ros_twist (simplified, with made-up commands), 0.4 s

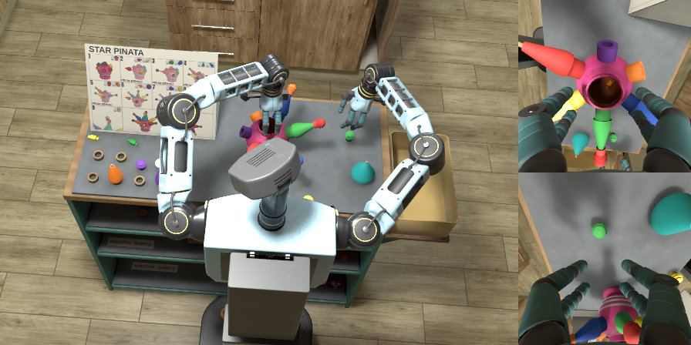R 556 -238 1006, -3 27 -96, -100 -9 1, 45, tips 19 -30 131, 19 30 131, -19 30 131, -19 -30 131. L 487 14 1070, 0 0 -100, 99 14 0, 84, tips 19 50 131, 19 -50 131, -19 -50 131, -19 49 131. Base. Camera -635 45 2566, 53 -1 -85, 5 -100 4

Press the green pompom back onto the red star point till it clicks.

right_twist: {linear: {x: 0.017, y: -0.014, z: -0.088}, angular: {x: -0.47, y: -0.04, z: 0.00}}
right_gripper: {position: 0.045}
right_thumb: {thumb_x: 0.000, thumb_y: 0.000, thumb_z: 0.000}
right_index: {index_x: 0.000, index_y: 0.000, index_z: 0.000}
right_middle: {middle_x: 0.000, middle_y: 0.000, middle_z: 0.000}
right_ring: {ring_x: 0.000, ring_y: 0.000, ring_z: 0.000}
left_twist: {linear: {x: -0.001, y: 0.002, z: 0.015}, angular: {x: -0.01, y: 0.01, z: -0.69}}
left_gripper: {position: 0.084}
left_thumb: {thumb_x: 0.000, thumb_y: 0.000, thumb_z: 0.000}
left_index: {index_x: 0.000, index_y: 0.000, index_z: 0.000}
left_middle: {middle_x: 0.000, middle_y: 0.000, middle_z: 0.000}
left_ring: {ring_x: 0.000, ring_y: 0.000, ring_z: 0.000}
cmd_vel: {linear: {x: 0.000, y: 0.000}, angular: {z: 0.000}}
